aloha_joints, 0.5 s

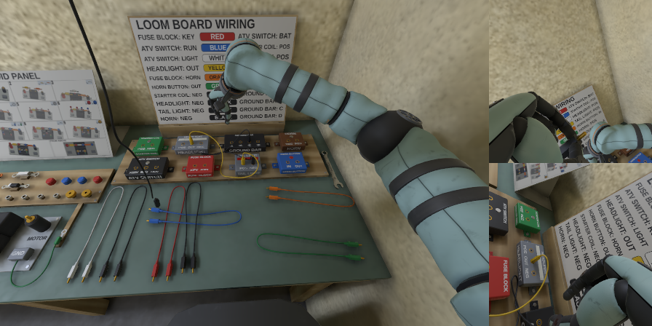R joints 86 27 -56 75 85 -84 45, 595 32 213, 7 -8 -99, 76 65 0, 12, tips 13 22 104, 13 57 105, 5 37 63. L joints 115 62 -30 104 137 -122 121, 357 85 594, 12 -49 -87, -97 11 -20, 1, tips 14 -27 90, 16 -45 92, 5 -38 52. Torso joints 278. Base. Head -3 43. Camera 123 -3 544, 67 -4 -74, -5 -100 1
[2.014, 1.080, -0.518, 1.812, 2.392, -2.127, 2.103, 0.02, 0.014, -0.027, 0.090, 0.016, -0.045, 0.092, 0.005, -0.038, 0.052, 1.506, 0.464, -0.971, 1.302, 1.486, -1.470, 0.793, 0.15, 0.013, 0.022, 0.104, 0.013, 0.057, 0.105, 0.005, 0.037, 0.063, 0.278, 0.000, 0.000, 0.000, -0.052, 0.748]

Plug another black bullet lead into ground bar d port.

[2.014, 1.080, -0.518, 1.812, 2.393, -2.127, 2.103, 0.00, 0.017, -0.046, 0.080, 0.021, -0.026, 0.076, 0.005, -0.038, 0.052, 1.506, 0.464, -0.971, 1.303, 1.486, -1.470, 0.793, 0.15, 0.012, 0.022, 0.104, 0.013, 0.057, 0.105, 0.005, 0.037, 0.062, 0.278, 0.000, 0.000, 0.000, -0.052, 0.748]
